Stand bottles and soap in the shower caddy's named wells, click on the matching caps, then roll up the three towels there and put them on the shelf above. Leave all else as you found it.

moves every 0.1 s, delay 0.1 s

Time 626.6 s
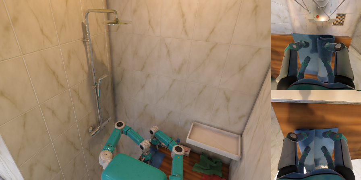C530 R554823536514599492527488404050t500468623i531500623m500532623r468500623e585774480 L529823493514599492405512472050t500532623i532500623m500468623r468500623e467766545

hold
hold
hold
R497498500 L497499500
R493499501500500501500 L494499501501500501500
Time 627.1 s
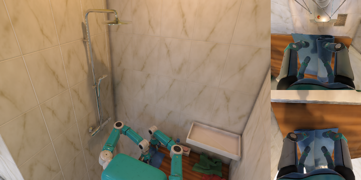C530 R554823536515598492526488404050t500468623i531500623m500532623r468500623e585774480 L528823493515599492405512472050t500532623i532500623m500468623r468500623e466766545

R487499503501500502500 L490500503501500502500
R484500504502500503500 L487500504502500503500
R483500504502500503500 L485501504502500503500
R484500504502500503500 L485500503501500502500
R487499504 L488500503501500502500
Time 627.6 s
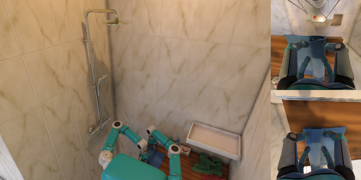C530 R546824538511599495527492404050t500468623i531500623m500532623r468500623e579775481 L521824495511599494404509472050t500532623i532500623m500468623r468500623e462766546

R491499503501500501500 L492500502
R495499500 L496499500501500501500
R498499499500500501500
hold
hold
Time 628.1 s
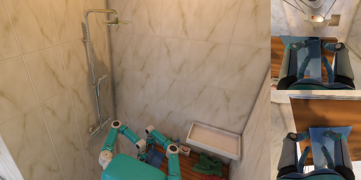C530 R544824539509599495527493404050t500468623i531500623m500532623r468500623e577775481 L519824496509599495404507473050t500532623i532500623m500468623r468500623e461765546

R500501500 L500501500
R499504500 L500504500
R498507500 L499508500
R498510500 L498510499
R498511500 L498511499
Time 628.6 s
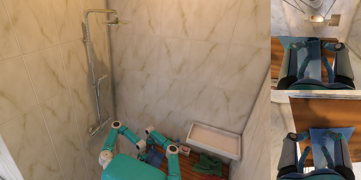C530 R543827540509599495527493404050t500468623i531500623m500532623r468500623e577777481 L519828496509599495404507472050t500532623i532500623m500468623r468500623e461768546

R498511500 L499511500
R499511499 L499511500
R499511499 L500511499
R500508499 L500508499
R500505499 L500506499
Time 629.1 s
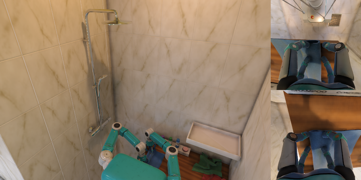C530 R543833540509599495527493404050t500468623i531500623m500532623r468500623e576780481 L519834496509599495404508473050t500532623i531500623m500468622r468500623e461772547

R500503499 Lm500500501
Li501500501
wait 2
Ri501500501 Lm500505501r505500501
hold
Lm500505501r505500501
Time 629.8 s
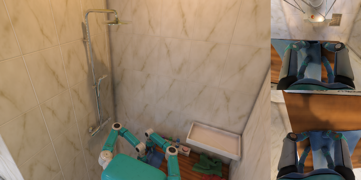C530 R543834540510599495527493404050t500468623i531500623m500532623r468500623e576780481 L519834496510599495404509472048t500532623i531500623m500470623r471500624e461772547

Rm500501501 Lm500505501r505500501
Lm500505501r505500501
Lm500505501r505500501
Lm500505501r505500501
Ri502500501 Lm500505501r505500501
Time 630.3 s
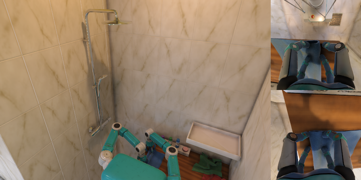C530 R543834540510599495527493404050t500468623i531500623m500532623r468500623e576780481 L519834496511599496404509472047t500532623i531500623m500471625r477500626e461772547

Lm500505501r506500500
Rm500501501 Lm500505501r507500499
Lm500505501r508500498
Lr508500498
Lm500505501r508500498
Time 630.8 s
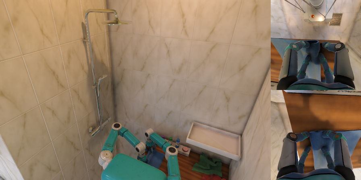C530 R543834540510599495527493404050t500468623i532500623m500532623r468500623e576780481 L519833496511599496404509472046t500532623i532500623m500472626r484500625e460772547

Lm500506500r508500497
Lm500507500r508500497
Rm500497500r503500500 Lm500507500r507500498
Rm500495501r505500501 Lm500507499
Lm500508499
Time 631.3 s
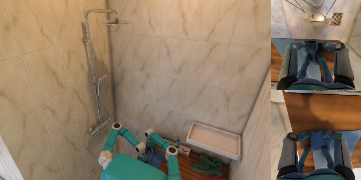C530 R543834540510599495527493404049t500468623i532500623m500531623r470500623e576780481 L520833497511599496404510472045t500532623i532500623m500473627r492500623e460772547

Rm500495501r505500501 Lm500508499
Rm500495501r505500501 Lm500508499
Rm500495501r505500501
Rm500495501r505500501 Lm500509499
Rm500495501r505500501
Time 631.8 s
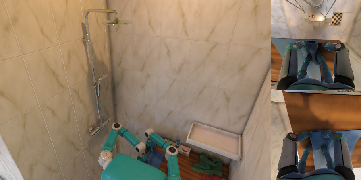C530 R543833540510599495527492404048t500468623i532500623m500529625r477500625e576780481 L520833497511599496404510472045t500532623i532500623m500473627r493500623e460772547

Rr505500500 Lm500509498
Rm500495501r506500500 Lm500510498
Rr507500499
Rm500494500r507500498
Rm500493500r508500498
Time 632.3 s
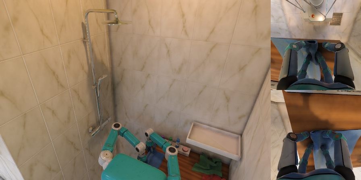C530 R543833539510599494527492404047t500468623i532500624m500529627r484500625e576780481 L520833497511599496404510472044t500532623i532500623m500474627r493500623e460772547

Ri501500500m500493500r508500498
Rm500492499r508500498
Rm500491499r507500497
hold
Rr505500498
Rm500490498
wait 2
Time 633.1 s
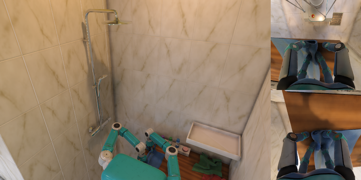C530 R543833539510599494527492404045t500468623i533500623m500527628r493500623e576780481 L520833497511599496404510472044t500532623i532500623m500474627r493500623e460772547

hold
hold
R500503501 L497504499
hold
hold
R500502501m500490498 L498503499
hold
Lm500510498
Rm500490498
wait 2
R501500501 L498501499500500503500
R502497501502500502500m500489497 L499498499
R504493501503500503500 L501495499501500504500m500510497e508492498
R506489501503500504500m500489497 L503491499501500505500m500510497e512490496
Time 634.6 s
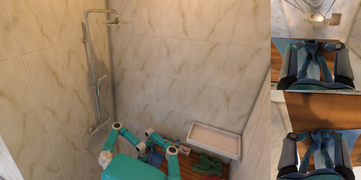C530 R543832539508600495527493404043t500468623i533500623m500524628r493500623e579779481 L520832497509600496404508472042t500532623i532500623m500476628r493500623e462770546

R507487500503500504500 L504489498502500505500m500510497e513490496
R507487499503500504500m500490497 L505488498502500505500e515489495
R509490497503500506500m500490497 L507490496502500506500m500509497
R511492495504500507500 L510493494503500506500m500509497
R512494494504500507500m500490497 L511495492504500507500m500509497
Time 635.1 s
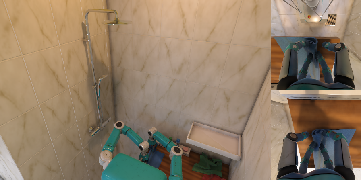C530 R547827539499600501528501404038t500468623i533500624m500519627r493500623e589779478 L523827496499600500404499472038t500532623i532500623m500480627r493500623e471765543

R512493494504500507500 L510495493504500507500m500509497
R512494493503500507500m500490497 L510496493504500506500m500509497
R513496493503501506500 L511497492503500506500
R513497494503501506500m500490496 L511497492503500506500m500509497
R513498494503500506500m500489496e521511488 L511499492503500506500
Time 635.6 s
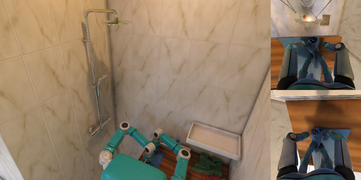C530 R553825535488599507527510404037t500468623i533500624m500518627r492500623e602782473 L529826493487599507405490472037t500532623i532500623m500481626r492500624e484762536

R513498493503500506500 L511500492503500506500m500509497
R513499493503500505500 L510500493503500505500
R512500494503500505500 L510501492503501504500m500510497
R512502494503500504500 L510503492503501504500
R512503494503500504500 L510504493502500504500
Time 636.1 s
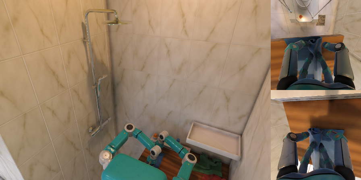C530 R559826532478597512525518405036t500468623i533500624m500518627r492500624e612787467 L534826490478597513406482472036t500532623i532500623m500482627r492500624e494762529

R512503494503500504500 L510504493502500504500m500510496
R511503494502500504500 L509505493502500504500m500511496
R512504494502500504500 L509506493502500504500
R511505495503500504500 L509506494502500504500
R510506496503500504500 L508507494502500503500
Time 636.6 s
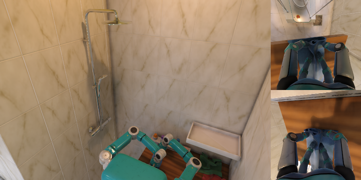C530 R565830528470594517524524406036t500468623i533500624m500517627r492500624e619792460 L540830486470594517408475471035t500532623i532500623m500483627r492500624e502764522

R508504497 L506506495502500502500r503500498
R505502498501500502500 L504504496501500502500
R503501499 Lm500511496
Rm500489496
R501498500
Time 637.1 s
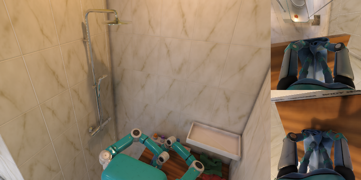C530 R567832527467593518523527406036t500468623i533500624m500517627r491500624e621794457 L542832485467592519408473470035t500532623i532500623m500483627r491500624e505766519

hold
Rt500504500i495500500m500502497r490500500 Lt500497500i496500500m500498497r490500500
R502498500t500501500i499500500m500518495r471500498 L500500498t500501500i499500500m500482494r472500498
Rt500499500m500520493r468500496 Lt500501500m500479493r469500497
R501498499t500498500m500517496r473500496 L501499499m500483496r471500496
Rm500505500r493500500 L501498499i501500500m500495501r481500497
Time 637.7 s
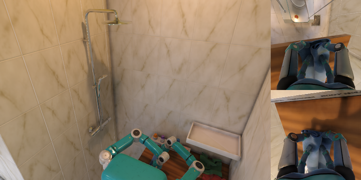C530 R568831527467593518523527406051t500468623i532500624m500533621r464500621e621794457 L542832485467593518408473470052t500532623i531500623m500466621r464500621e505766519

R500498499t500501500i498500499m500501502r500500502 Lt500499500i498500499m500498502r494500500
R500498499t500506498i490500497m500492500r511500501 Lt500493498i489500497m500509500r512500501
Rt500512496i482500494m500484496r518500497 Lt500486496i480500493m500519496r526500498
Rt500515495i479500492m500480494r522500494 Lt500482493i475500489m500526491r532500493
Rt500508498i488500496m500488497r512500497 Lt500489496i484500494m500516495r521500495
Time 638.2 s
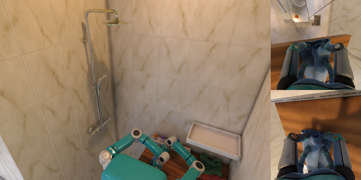C530 R568831527467593518523527406035t500477621i520500620m500525620r473500621e621794457 L542832485467593518408473470033t500522620i518500619m500476620r472500620e505766519

Rt500503501i498500501m500497501r503500501 Lt500496500i495500500m500504500r507500500
Rt500500502i503500503m500502503r497500503 Lt500501502i502500503m500496503r499500502
Ri503500503m500504502r496500502 Lt500501502i503500503m500494503r497500502
Rm500503502r497500502 Lt500501502i503500503m500494503r497500502
Rt500500501i502500502r497500502 Lt500501502i503500503m500495503r496500503
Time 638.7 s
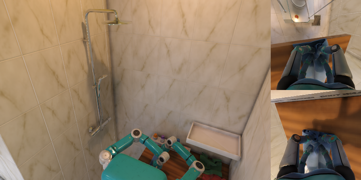C530 R568831527467593518523527406027t500480622i516500620m500521621r478500621e621794457 L542832485467593518408473470022t500518620i513500619m500482620r482500619e505766519

Rm500502501r497500501 Lt500501501i503500502r496500502
hold
Ri501500501m500501501r499500500 Lt500500501m500499501r498500501
R499496499500500499500m500501501 L500496499500500499500i501500501m500498501r498500501
R500493499499500498500 L500493499499500497500t500501501
R500488499498500496500 L500488499498500496500t500500501m500499500
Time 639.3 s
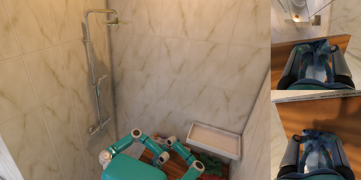C530 R568830527469593518524526406030t500480623i519500623m500524623r475500622e621793457 L543831485469593518408475470029t500519623i517500623m500477623r477500622e504765520

R500483499497500493500 L500483499497500494500
R500480498496500492500 L500479499496500492500t500499500
R500479498495500492500r499500500 L499479499495500492500i499500500m500501500
R496482501495500491500 L496482501495500491500t500505500i507500501m500500501r499500501
R489487505495500489500 L490487504494500490500t500513500i515500501m500491501r491500501
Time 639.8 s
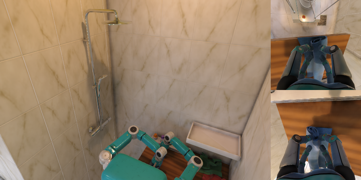C530 R568821527482598510526515405031t500480623i519500623m500524623r475500622e617783463 L543821485482598510405485472029t500520623i518500623m500477623r477500623e498760526

R484492507494500487500 L485491507494500489500i514500500
R482495508493500487500 L483495507494500488500m500493500
R482499507494500488500 L483499507493500488500
R483503507494500488500 L483502507493500488500e463508523
R486504506495500489500 L486503506494500489500e467507518
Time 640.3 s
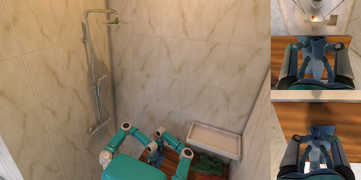C530 R559820532506600497528495404031t500480623i519500623m500524623r474500622e599775474 L534820489506600497404505473050t500532623i531500623m500469623r468500623e480763539

R489503504496500491500 L490503503496500492500
R494501502498500495500 L494502501497500495500
L498499500499500498500
L499499499
R500499499500500500500
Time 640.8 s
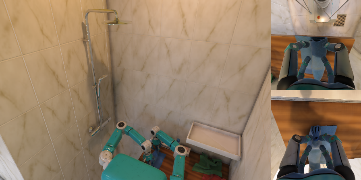C530 R557821533512599494527491404031t500480623i519500623m500524623r474500622e592774478 L532821489512599493404510472050t500532623i531500623m500469623r468500623e473765542

hold
hold
R501499498501500502500
R504500497502500504500
R507501496504500507500
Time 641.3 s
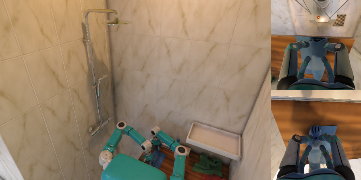C530 R558821532508600496528494404031t500480623i519500623m500524623r474500622e594775477 L532821489512599493404510472050t500532623i531500623m500469623r468500623e473765542

R509502495505500509500
R510503494505500510500
R510503494505500510500
R509504495504500509500
R509505495504500508500
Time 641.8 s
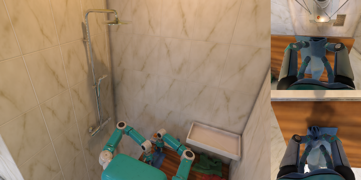C530 R563824530493600504528506404031t500480623i519500623m500524623r474500622e608781470 L532821489512599493404510472050t500532623i531500623m500469623r468500623e473765542

R509506495503500507500
R509506495503500506500
R507506495503500506500
R507507495503500506500
R506508496503500505500
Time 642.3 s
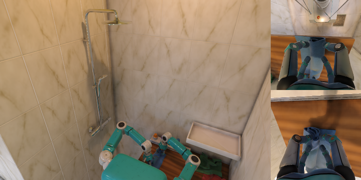C530 R567828528481598510526515405031t500480623i519500623m500524623r474500622e616787463 L532821489512599493404510472050t500532623i531500623m500469623r468500623e473765542

R506508497503500504500
R504506497502500503500
R502504498501500502500
hold
R500500499
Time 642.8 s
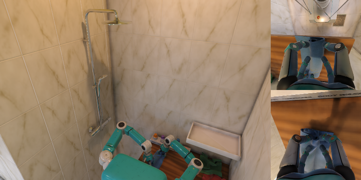C530 R569832527476596514526520405031t500480623i519500623m500524623r474500622e619790460 L532821489512599493404510472050t500532623i531500623m500469623r468500623e473765542

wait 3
R500498499
Ri501500500m500501500
Rt500495501i505500501m500504501r497500501
R500499499t500487501i514500501m500511501r491500501
R501498499t500482500i519500500m500514500r487500500
R501497499t500485500m500512500r488500501
R501496499r491500500
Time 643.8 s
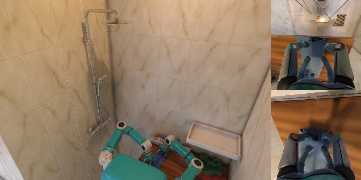C530 R569831527476596513525519405055t500465623i533500624m500534624r465500623e620790459 L532821489512599493404510472050t500532623i531500623m500469623r468500623e473765542

R500495499499500499500t500497500r496500500
R500496499i502500500r499500500
R500498499500500499500
R500499499
hold
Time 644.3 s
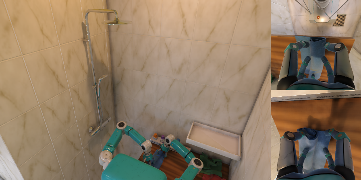C530 R570830526478597513526518405065t500460623i539500623m500539623r460500623e620789460 L532821489512599493404510472050t500532623i531500623m500469623r468500623e473765542

hold
hold
R500495499500500499500
R500491499499500498500
R500485499498500496500
R500481499497500494500
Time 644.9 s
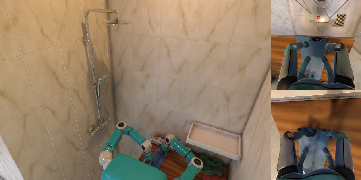C530 R570826526482598511526515405065t500460623i539500623m500539623r460500623e619786461 L532821489512599493404510472050t500532623i531500623m500469623r468500623e473765542

R499480499496500493500
R496482500496500493500
R490486504496500492500
R485491507495500490500
R482496508495500490500
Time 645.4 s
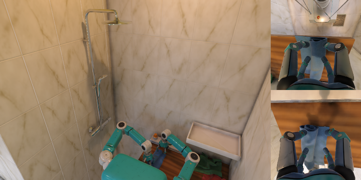C530 R567820528495600503528504404066t500460623i539500623m500539623r460500623e610778468 L532821489512599493404510472050t500532623i531500623m500469623r468500623e473765542

R482499507496500490500
R483502507496500491500
R483503507496500492500
R486503506496500493500
R491502504498500495500
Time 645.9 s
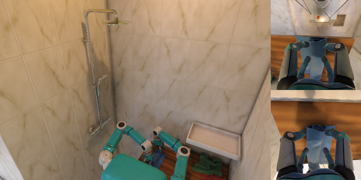C530 R558821532510599494527492404066t500460623i539500623m500539623r460500623e594774477 L532821490512599493404510472050t500532623i531500623m500469623r468500623e473765542

R495500501
R498499500500500499500
hold
hold
R500502499t500504500i496500500m500495500r504500500 L498501500
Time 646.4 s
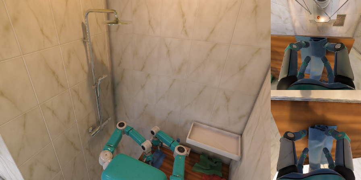C530 R557821533513599493527490404066t500460623i539500623m500539623r460500623e592774478 L532821489512599493404510472050t500532623i531500623m500469623r468500623e473765542

R499505499t500505500i495500500r505500500 L497505501
R498509500t500505500i495500500m500494500r505500500 L496509502
R497512501t500502500i498500500m500499500r502500500 L495512503
R498514501t500506499i491500498m500491498r509500498 L494514503
R497514500t500502500i498500500m500498500r503500500 L493514502
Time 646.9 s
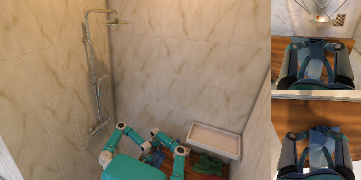C530 R557827533513599493527490404053t500466623i533500623m500533623r466500623e591777478 L530827491512599493404510472050t500532623i531500623m500469623r468500623e471768544

R498514500t500507499i491500498m500490498r509500498 L495514501
R499513499t500499501i502500501m500502501r499500501 L497515501
R500510499t500499500m500503500 L499512500
R500507499 L500508499
Rm500504501r498500500 Lm500499500
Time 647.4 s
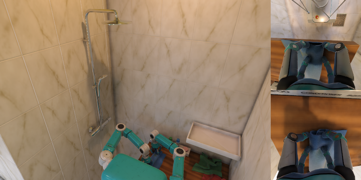C530 R556834533513599494527490404048t500468623i531500623m500530622r469500623e591780478 L529834492512599494404510472049t500532623i531500623m500469623r468500623e470773544

R500502499i502500500m500505501
hold
Ri503500501m500505502 Li501500501m500498501
Rm500506502 Lm500505502r507500500
Lr505500502
Rm500506502 Lr505500501
Lm500505501r505500501
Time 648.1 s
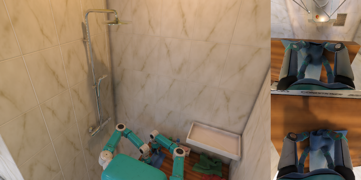C530 R556834533513599494527490404050t500468623i533500623m500531622r468500623e590780478 L529834492513599494404511472047t500532623i532500623m500471624r473500625e470773544

Ri501500500m500506502 Lm500505501r505500501
Rm500507502 Lr505500501
Lm500505501r505500501
Rm500507502 Lr505500501
Lm500505501r506500500
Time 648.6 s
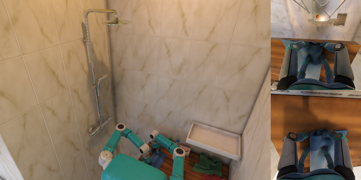C530 R556834533513599493527490404050t500468623i533500623m500532623r468500623e590780478 L529834492513599494405511472046t500532623i532500624m500472626r478500626e470773544

Lm500505501r508500499
Lm500505501r509500498
Ri500500501 Lm500506500r509500497
Ri500500501 Lm500507500r510500497
Ri499500500m500506502 Lm500508499r509500497
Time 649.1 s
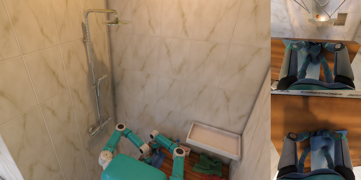C530 R556833533513599493527490404051t500468623i533500624m500533623r468500623e590780478 L529833492514599494405512472045t500532623i532500624m500473627r485500625e470772544

Ri500500499 Lm500508499r509500497
Lm500509499r508500497
hold
Rm500495500r505500500 Lm500509498
Rm500495501r505500501 Lm500510498
Rm500495501r505500501
Rm500495501r505500501
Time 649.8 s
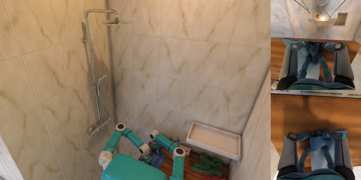C530 R556833533513599493527490404050t500468623i533500623m500531624r471500624e590780478 L529833492514599494405512473043t500532623i532500624m500475628r489500625e470772544

Rm500495501r505500501 Lm500510498
Rm500495501r505500501
Rm500495501r505500501
Rm500495501r505500500
Rm500495501r505500500
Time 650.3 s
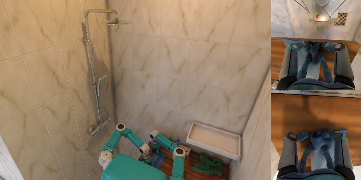C530 R556833533513599493527490404049t500468623i533500623m500530625r477500625e590780478 L529833492514599494405512472043t500532623i532500624m500475628r489500625e470772544

Rm500495501r506500500
Rm500495501r506500500
Rm500494501r507500499
Rr508500498
Rm500492499r509500497
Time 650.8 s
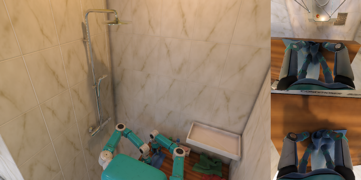C530 R556833533513599493527489404048t500468623i533500623m500530627r484500626e590780478 L529833492514599494405512472043t500532623i532500624m500475628r489500625e470772544

Rm500491499r509500497
Rr507500497
Rr505500498
Rm500491499
hold
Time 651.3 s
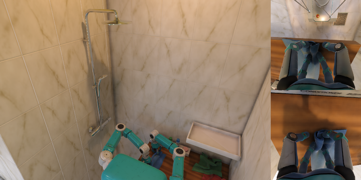C530 R556833533513599493527489404046t500468623i533500623m500528627r494500622e590780478 L529833492514599494405512472043t500532623i532500624m500475628r489500625e470772544

hold
Rm500491498
R500504501m500490498
R500503501 L498504499
hold
L498503499
R500502500 Lm500510498
L498503499
Rr501500500 Lm500511497
Rm500491498
L498503499
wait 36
R498502502501500501500 L496502501
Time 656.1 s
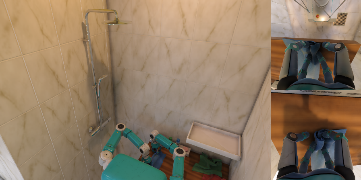C530 R556833533513599493527489404045t500468623i533500623m500526627r494500623e591780478 L529833492513599494405511472042t500532623i532500624m500476628r490500624e470772544

R495501504 L493502502
R492500506 L490501504500500502500
R489500507502500502500m500491498 L488500506500500503500
R488499507 L487500506
R489498507m500491498 L488499506500500502500m500510497
